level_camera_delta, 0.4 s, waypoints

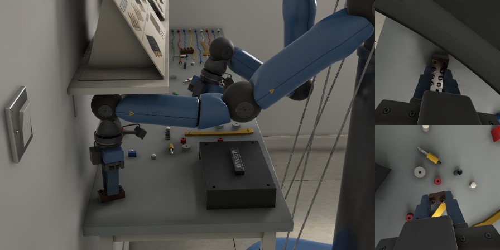R 19 649 1445, -36 92 -14, -73 -18 65, 30. L -198 693 1119, -3 100 -1, -40 0 92, 24. Base. Camera 1505, 0 42 91, 100 1 0

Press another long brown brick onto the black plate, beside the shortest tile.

R500500500500500500490 L504493500498500520490 B500500500
